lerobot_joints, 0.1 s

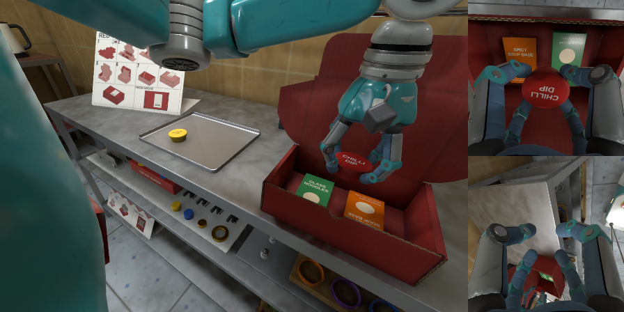R joints 18 80 -26 140 60 -65 -76, 373 -298 921, 45 24 -86, -71 68 -18, 36, tips 0 -24 123, 24 0 123, 0 25 123, -24 0 123. L joints 57 34 -53 103 66 -102 42, 428 131 877, 1 -1 -100, -88 47 -1, 47, tips 0 30 122, 31 0 123, 0 -31 123, -31 0 123. Torso joints 445. Base. Head 49 34. Camera 135 67 1056, 54 62 -57, 76 -65 0
{"right_j1.pos": 18.5, "right_j2.pos": 79.5, "right_j3.pos": -26.5, "right_j4.pos": 140.0, "right_j5.pos": 59.6, "right_j6.pos": -64.8, "right_j7.pos": -75.9, "right_grip.pos": 28, "right_thumb_x.pos": 0.0, "right_thumb_y.pos": -24.4, "right_thumb_z.pos": 122.9, "right_index_x.pos": 24.4, "right_index_y.pos": 0.0, "right_index_z.pos": 122.9, "right_middle_x.pos": 0.0, "right_middle_y.pos": 24.7, "right_middle_z.pos": 122.7, "right_ring_x.pos": -24.2, "right_ring_y.pos": 0.0, "right_ring_z.pos": 122.6, "left_j1.pos": 57.1, "left_j2.pos": 34.2, "left_j3.pos": -53.2, "left_j4.pos": 103.3, "left_j5.pos": 66.0, "left_j6.pos": -101.9, "left_j7.pos": 42.1, "left_grip.pos": 38, "left_thumb_x.pos": 0.0, "left_thumb_y.pos": 30.1, "left_thumb_z.pos": 122.3, "left_index_x.pos": 30.6, "left_index_y.pos": 0.0, "left_index_z.pos": 122.5, "left_middle_x.pos": 0.0, "left_middle_y.pos": -30.8, "left_middle_z.pos": 122.6, "left_ring_x.pos": -30.5, "left_ring_y.pos": 0.0, "left_ring_z.pos": 122.5, "t1.pos": 444.8, "forward.pos": 0.0, "left.pos": 0.0, "turn_left.pos": 0.0, "pan.pos": 49.1, "tilt.pos": 34.4}

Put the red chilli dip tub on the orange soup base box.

{"right_j1.pos": 18.6, "right_j2.pos": 79.5, "right_j3.pos": -26.5, "right_j4.pos": 140.0, "right_j5.pos": 59.6, "right_j6.pos": -64.9, "right_j7.pos": -75.9, "right_grip.pos": 28, "right_thumb_x.pos": 0.0, "right_thumb_y.pos": -24.9, "right_thumb_z.pos": 122.9, "right_index_x.pos": 23.9, "right_index_y.pos": 0.0, "right_index_z.pos": 122.7, "right_middle_x.pos": 0.0, "right_middle_y.pos": 25.1, "right_middle_z.pos": 122.8, "right_ring_x.pos": -24.0, "right_ring_y.pos": 0.0, "right_ring_z.pos": 122.6, "left_j1.pos": 60.1, "left_j2.pos": 27.7, "left_j3.pos": -55.1, "left_j4.pos": 95.2, "left_j5.pos": 64.2, "left_j6.pos": -100.4, "left_j7.pos": 41.0, "left_grip.pos": 26, "left_thumb_x.pos": 0.0, "left_thumb_y.pos": 24.6, "left_thumb_z.pos": 120.8, "left_index_x.pos": 21.7, "left_index_y.pos": 0.0, "left_index_z.pos": 119.9, "left_middle_x.pos": 0.0, "left_middle_y.pos": -21.0, "left_middle_z.pos": 120.0, "left_ring_x.pos": -21.7, "left_ring_y.pos": 0.0, "left_ring_z.pos": 120.0, "t1.pos": 444.8, "forward.pos": 0.0, "left.pos": 0.0, "turn_left.pos": 0.0, "pan.pos": 49.0, "tilt.pos": 34.4}
